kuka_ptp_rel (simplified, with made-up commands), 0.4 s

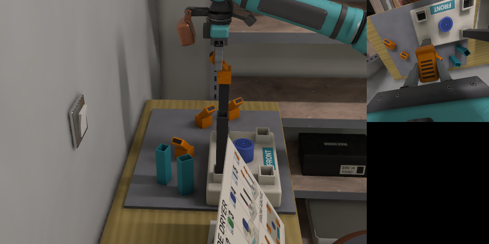R joints 22 2 72 0 105 -9, 609 -218 320, 2 -1 -100, 23 97 0, 41. Base. Camera 892 1083 873, -12 -86 -49, -99 15 -2

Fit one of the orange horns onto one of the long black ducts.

PTP_REL {A1 0.16, A2 -0.15, A3 2.31, A4 0.43, A5 -1.59, A6 0.43}
GRIP(33.9)
